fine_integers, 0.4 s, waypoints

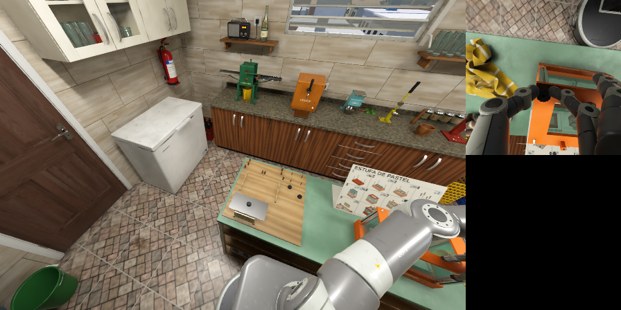R 389 -636 237, -1 2 -100, -3 100 2, 16, tips 0 -20 174, 30 94 176, 0 19 178, -30 94 176. Base. Camera 14 184 935, 66 24 -72, 34 -94 0
38872,-63594,23683,441,-31313,-348,1562,0,-1964,17434,3034,9435,17602,0,1928,17770,-3034,9391,17603,0,0,0

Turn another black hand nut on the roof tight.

39692,-63508,23683,1446,-31388,-353,2884,0,-2874,17483,3034,10524,17097,0,2775,17737,-3034,10392,17103,0,-5,3
